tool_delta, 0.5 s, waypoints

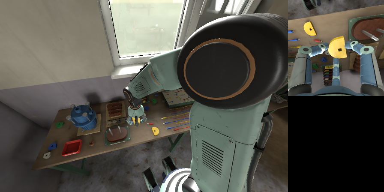R -45 553 323, 1 100 2, -91 0 41, 45, tips 0 -28 146, 28 16 146, -25 15 145. Base. Head -26 46. Camera 1427, 0 72 70, 100 0 0

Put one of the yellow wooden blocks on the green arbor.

R567582500499501505485t500513495i480489492m518491493 B500500500
